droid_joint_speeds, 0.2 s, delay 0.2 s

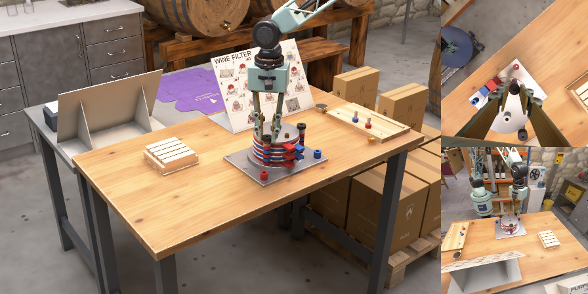R joints -31 32 97 -1 51 80, 702 395 126, 1 -1 -100, 75 66 0, 30. Torso joints 40. Camera -433 1355 899, 72 -49 -48, -57 -82 -2

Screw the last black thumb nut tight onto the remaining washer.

[0.00, 0.00, 0.00, -0.01, 0.01, 1.53, 0.89, 0.000]
